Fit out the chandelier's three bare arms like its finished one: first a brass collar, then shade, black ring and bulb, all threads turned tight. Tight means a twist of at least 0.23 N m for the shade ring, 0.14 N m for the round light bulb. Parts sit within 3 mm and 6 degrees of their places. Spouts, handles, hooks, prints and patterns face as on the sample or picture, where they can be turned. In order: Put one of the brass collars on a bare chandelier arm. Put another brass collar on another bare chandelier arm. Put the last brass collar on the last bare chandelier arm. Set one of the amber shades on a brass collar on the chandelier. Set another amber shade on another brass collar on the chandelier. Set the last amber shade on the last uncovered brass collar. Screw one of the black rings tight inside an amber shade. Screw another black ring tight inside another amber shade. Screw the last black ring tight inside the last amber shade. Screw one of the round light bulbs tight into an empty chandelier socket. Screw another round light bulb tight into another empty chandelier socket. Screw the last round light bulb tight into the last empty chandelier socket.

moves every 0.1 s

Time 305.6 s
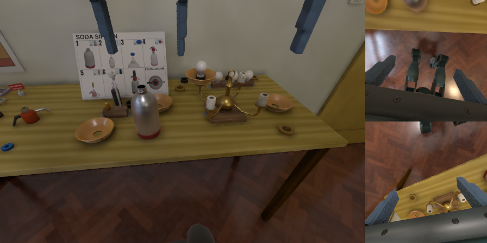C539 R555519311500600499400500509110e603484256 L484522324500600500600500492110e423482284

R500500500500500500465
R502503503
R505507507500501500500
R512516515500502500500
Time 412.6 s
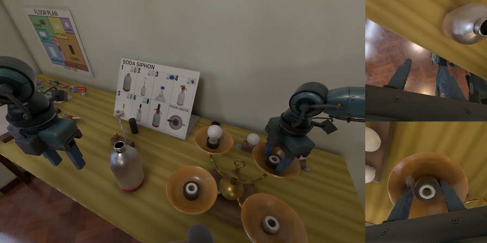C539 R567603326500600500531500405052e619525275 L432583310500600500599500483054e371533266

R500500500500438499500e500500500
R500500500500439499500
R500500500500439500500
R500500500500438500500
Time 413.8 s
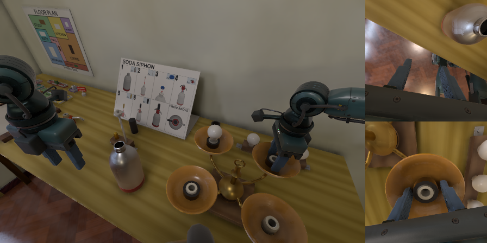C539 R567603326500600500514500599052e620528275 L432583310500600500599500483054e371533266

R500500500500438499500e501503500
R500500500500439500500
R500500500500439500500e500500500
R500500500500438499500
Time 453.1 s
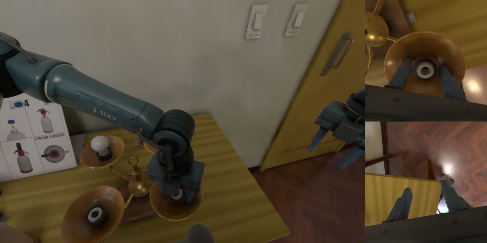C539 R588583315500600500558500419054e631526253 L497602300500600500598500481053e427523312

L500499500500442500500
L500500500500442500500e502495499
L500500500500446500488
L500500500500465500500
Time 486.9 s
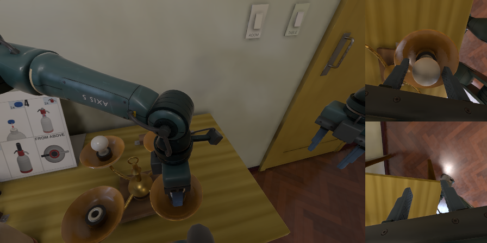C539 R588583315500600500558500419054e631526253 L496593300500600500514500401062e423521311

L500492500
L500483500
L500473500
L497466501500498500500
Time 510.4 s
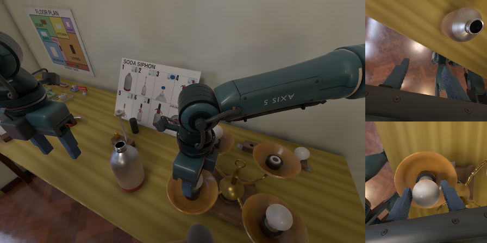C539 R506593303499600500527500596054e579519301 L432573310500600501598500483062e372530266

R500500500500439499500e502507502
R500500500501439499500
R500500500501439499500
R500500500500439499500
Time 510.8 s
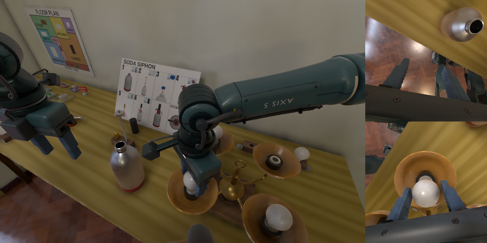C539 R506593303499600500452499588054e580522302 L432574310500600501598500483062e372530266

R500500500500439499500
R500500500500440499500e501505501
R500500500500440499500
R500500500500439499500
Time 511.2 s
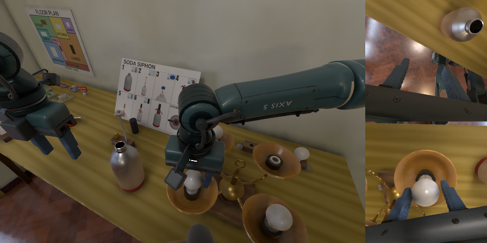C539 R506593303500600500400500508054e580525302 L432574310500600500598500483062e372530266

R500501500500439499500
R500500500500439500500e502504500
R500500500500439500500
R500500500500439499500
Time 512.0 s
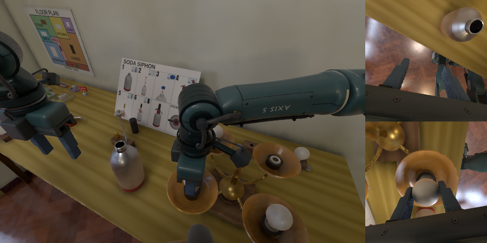C539 R506593303500600500478500402045e581530303 L432573310500600500598500483062e372530266

R500500500500504500500
R500500500500525500500
R500500500500547500500e500492499
R500500500500559501500
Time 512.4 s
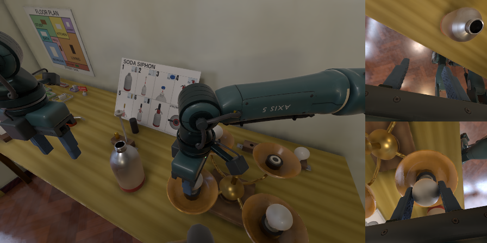C539 R506593303500600500447500415045e581528303 L432573310500600500598500483062e372530266

R500500500500561501500
R500500500500561501500
R500500500499561501500
R500500500499561502500e501492498
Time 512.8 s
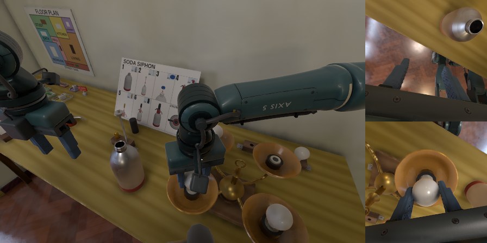C539 R506593303501600500401501487045e580526302 L432573310500600500598500483062e372530266

R499500500500561502500
R499500500500561502500
R499500500500561502500
R499500500500561502500
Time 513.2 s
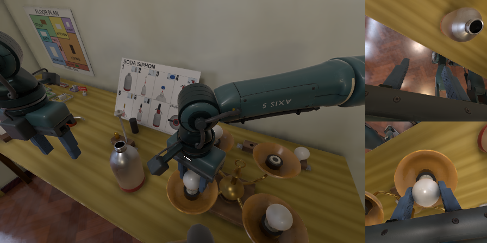C539 R506593303501600500427501569045e580523302 L432573310500600500598500483062e372530266

R498500500501560502500e499491498
R498500500501560502500
R498500500501561502500
R498500500501561502500
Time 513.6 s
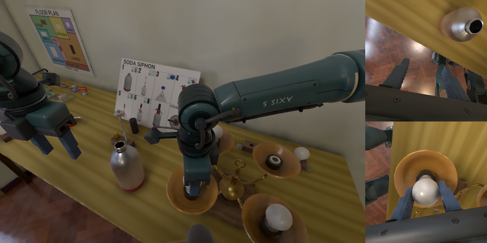C539 R506593303500600499507501600045e579520301 L432573310500600500598500483062e372530266

R498500501501561501500e497488497
R498500501501561501500
R498500501501561501500
R498500501501560501500
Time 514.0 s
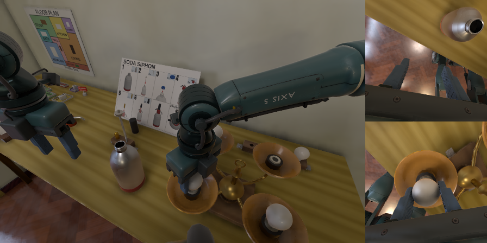C539 R506593303500600499575500566045e578516300 L432573310500600500598500483062e372530266

R498500501501561501500e495486496
R498500501500561501500
R499500501500561501500
R499500501500561501500
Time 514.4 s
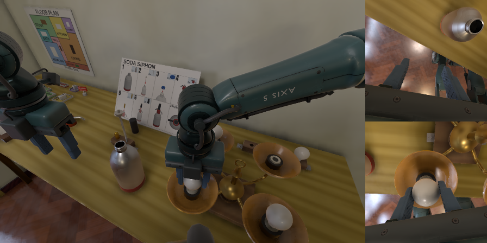C539 R506593303500600499599500484045e576511299 L432573310500600500598500483062e372530266

R499500501501560501500
R499500501501560502500
R499500501501557502500e493485494
R499500501500537501500
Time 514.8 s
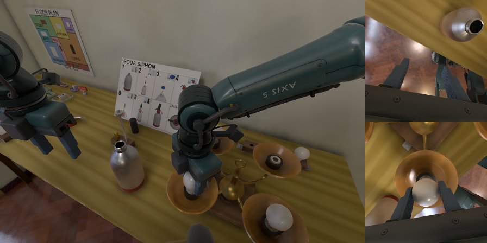C539 R506594303500600500542500409045e574505296 L432573310500600501598500483062e372530266

hold
R499500500501502501500
hold
hold
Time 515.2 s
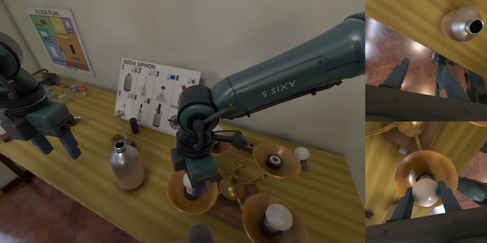C539 R506594303500600500530500405045e573504296 L432573310500600500598500483062e372530266

R499500500501499500509
hold
hold
hold
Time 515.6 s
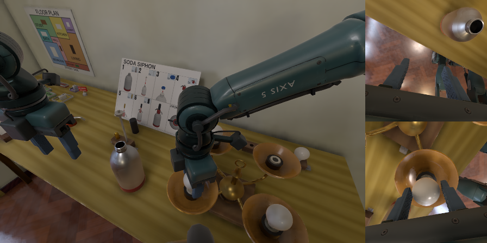C539 R506594303500600500531500405054e573504296 L432573310500600500598500483062e372530266

R501500500500496501500
R500500500500475500500
R500500500500453499500
R500500501500442499500
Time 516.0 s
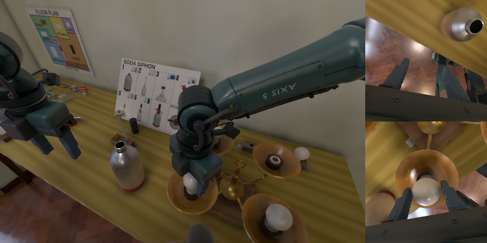C539 R506594303500600500569500428054e574507297 L432573310500600500598500483062e372530266

R501500500500440499500
R501500500500439499500
R500500500500439500500e505511503
R500500500500439500500
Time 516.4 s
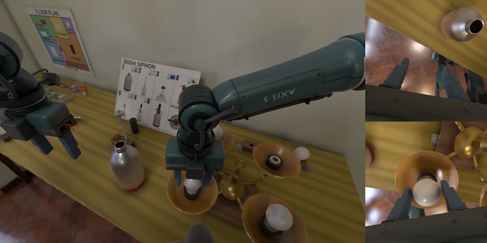C539 R506593303499600500600501508054e577512299 L432573310500600500598500483062e372530266

R500500500501439499500
R500500500501439499500
R500501500500439499500
R500500501500439500500e503509502
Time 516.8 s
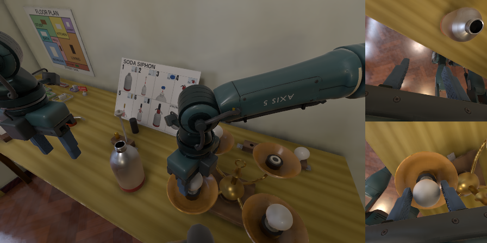C539 R506594303500600500557500583054e578518301 L432573310500600500598500483062e372530266

R500500500500439499500
R500500500500439499500
R500501500500439499500
R500500500500439500500e503507501
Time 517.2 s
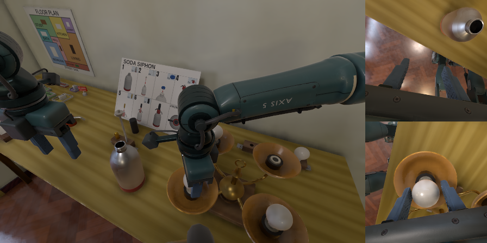C539 R506594303500600500471500596054e579521302 L432573310500600500598500483062e372530266

R500500500500439500500
R500500500501439499500
R500500500501439499500
R500500500500439499500e501505501
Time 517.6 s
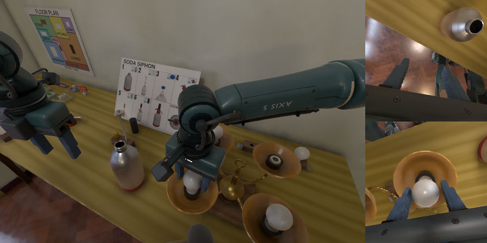C539 R506593303500600501408499538054e580525302 L432573310500600500598500483062e372530266

R501500500500439499500
R500500500500439499500
R500500500500439499500
R500500500500439499500
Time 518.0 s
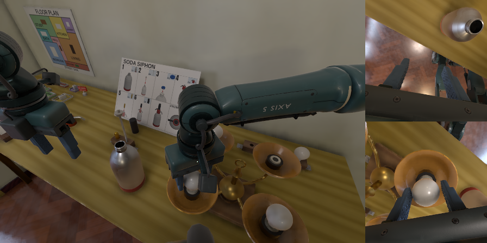C539 R506593303500600500412500452054e581527303 L432573310500600500598500483062e372530266

R500500500500439499500e500504501
R500500500500439499500
R500500500500443499489
R500501500500464500500
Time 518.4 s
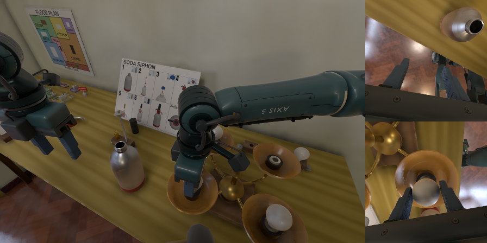C539 R506594303500600500476500403046e581530303 L432574310500600500598500483062e372530266

R500500500500486500500
hold
R500500500500504500500
R500500500500524500500e501494499
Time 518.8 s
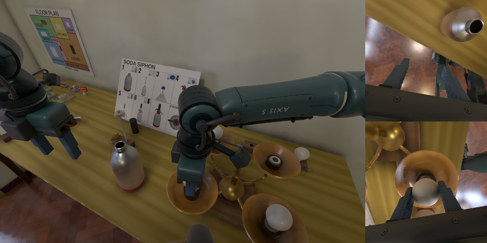C539 R506594303500600500475500403045e581530303 L432574310500600500598500483062e372530266

R500501500500545501500
R500501500500556501500
R500501500500558501500
R500501500499558501500
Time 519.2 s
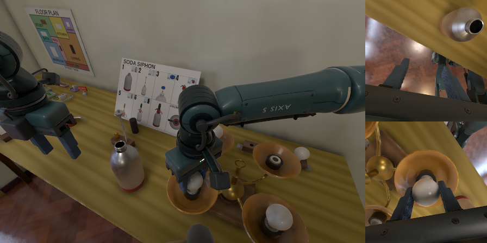C539 R506593303500600501419500441045e581528303 L432573310500600500598500483062e372530266

R500500500499558501500e499493499
R500500500500558501500
R499500500500558502500
R499500500500558502500
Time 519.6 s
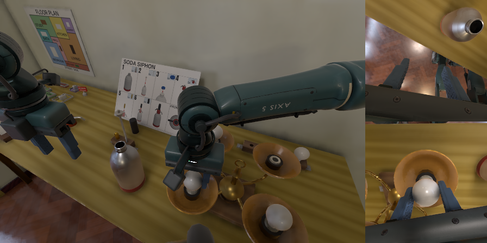C539 R506594303501600500405501532045e580525302 L432573310500600500598500483062e372530266

R499500500500558502500e501493498
R499500500500557502500
R499500500500557502500
R498500500501558502500
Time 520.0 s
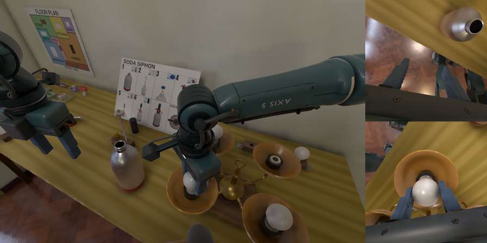C539 R506594303501600499451501587045e579522302 L432573310500600500598500483062e372530266

R498500500501558502500e500491498
R498500500501558502500
R498500501501558502500
R498500501501558501500
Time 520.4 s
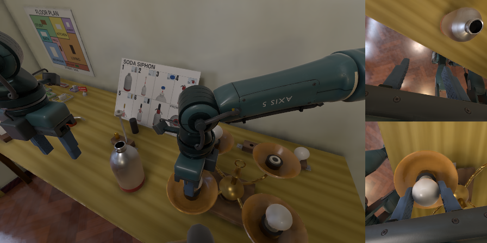C539 R506594303500600499542501591045e579520301 L432573310500600501598501483062e372530266

R498500501502558501500
R498500501501558501500e497488497
R498500501501558501500
R498500501501558501500
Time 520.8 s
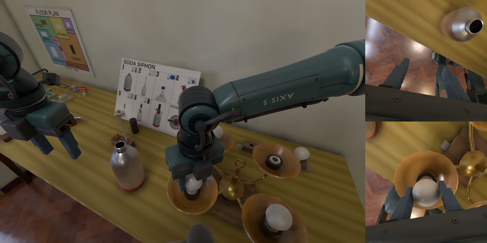C539 R506594303500600500592500539046e578516300 L432573310500600501598500483062e372530266

R499500500500558501500
R499500498500559501500e495488496
R499500498499561501500
R498500499499562501500
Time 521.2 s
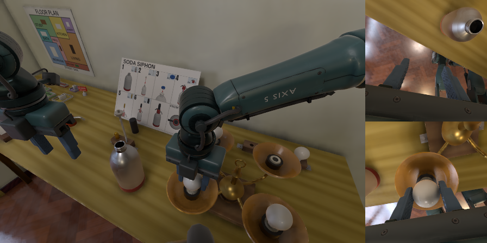C539 R506594303500600500587500451046e576511299 L432573310500600500598500483062e372530266

R498500499499558501500
R498500499500538501500
R498500499500517501500
hold
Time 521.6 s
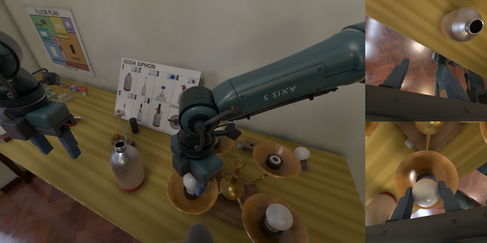C539 R506594303499600500559500419045e575508298 L432573310500600500598500483062e372530266

R499500500500503500500
hold
R499500500500502500517
hold
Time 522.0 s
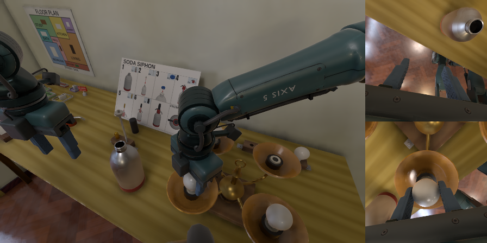C539 R506594303500600500558501418049e575508298 L432573310500600500598500483062e372530266

hold
hold
hold
hold
R500492500
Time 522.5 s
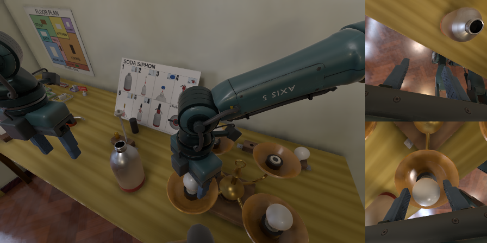C539 R506594303500600500557500418062e575508298 L432573310500600500598500483062e372530266

R501484500
R501474500
R502467500500498500504
R511462504500491500500
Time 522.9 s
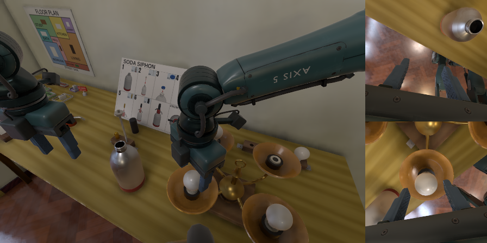C539 R506584303500600500557501418066e577504295 L432573310500600500598500483062e372530266

R523461510500481500500
R539472517500469500500e539503485
R550486521500459499500
R556500523500455499500
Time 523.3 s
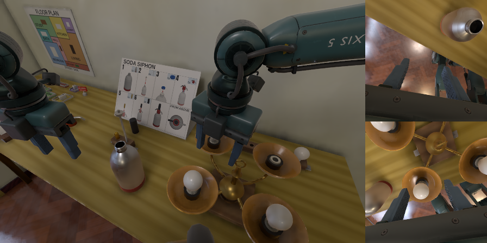C539 R521572310499600500586501448066e593505289 L432573310500600501598500483062e372530266

R556507524500454499500
R556512524500453499500
R555513524501453499500
R555514524501454499500e528520481
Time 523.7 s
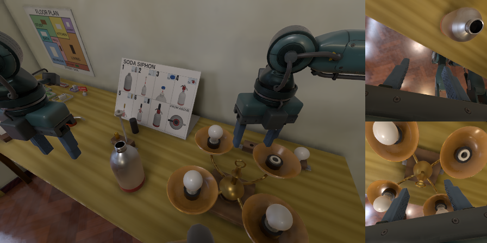C539 R541576318499600500600501505066e610517282 L432573310500600500598500483062e372530266

R555513523501454499500
R555513523501454499500
R555514524500454499500
R555514524500453499500
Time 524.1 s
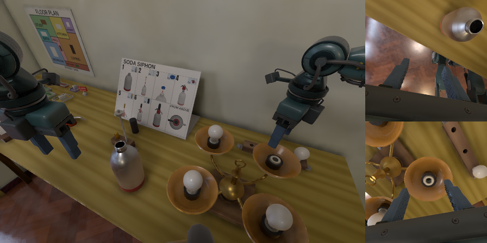C539 R565581329499600500576501565066e619525274 L432573310500600500598500483062e372530266

R555514523501453499500
R554515523501454499500e507508492
R553518523501455499500
R550523523501457499500
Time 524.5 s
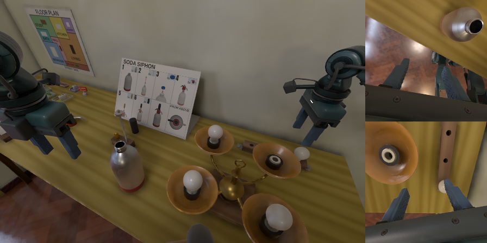C539 R588588339499600500519500598066e622530271 L432573310500600501598500483062e372530266

R547530521501460500500
R538537517500467500500
R527541512500476499500
R513534507501487499500
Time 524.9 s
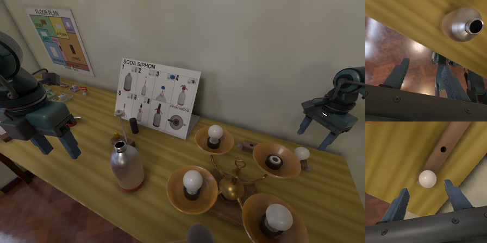C539 R607604347499600499464500593066e622537274 L432573310500600501598500483062e372530266

R504523503501495500500
R500511501
hold
hold
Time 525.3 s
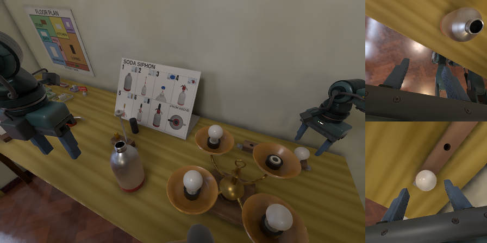C539 R608610348499600500460500592066e621539275 L432573310500600500598500483062e372530266

hold
R500506501
R500513501500500499500
R499521500
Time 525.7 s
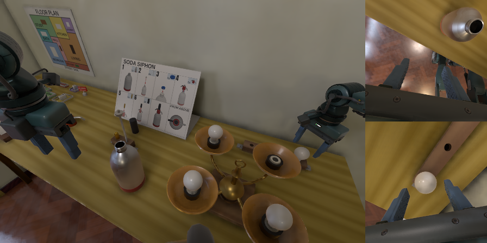C539 R608614348500600500460500592066e621540275 L432573310500600500598500483062e372530266

R499523500
R500522500
R500517500500499500477
R500509500
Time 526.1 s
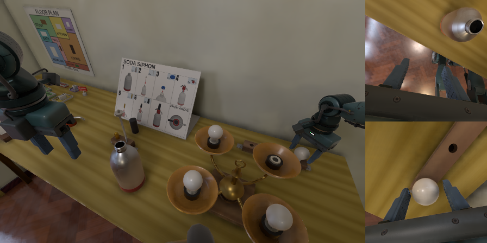C539 R608622348500600500459500591057e620544276 L432573310500600500598500483062e372530266

R500503500
hold
hold
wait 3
R500492500
